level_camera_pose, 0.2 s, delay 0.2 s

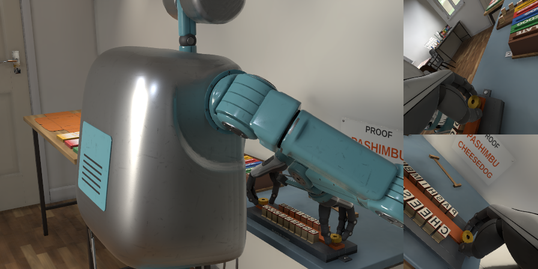R 307 543 1140, 1 100 -1, 86 0 52, 27, tips 15 24 125, 24 66 126, 6 66 125. L 164 543 1392, 0 100 1, 99 0 -15, 28, tips 14 -25 124, 24 -67 125, 7 -68 126. Base. Camera 589, -1 24 97, 100 3 0
R577636535501600499586500552027t500500500i500500500m500500500 L541636598500600501599500485028t500500500i500500500m500500500 B500500500

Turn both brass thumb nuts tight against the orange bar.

R577635535501600500516500599034t500497500i500505500m500504500 L541635598499600500576500565035t500503500i500496500m500496500
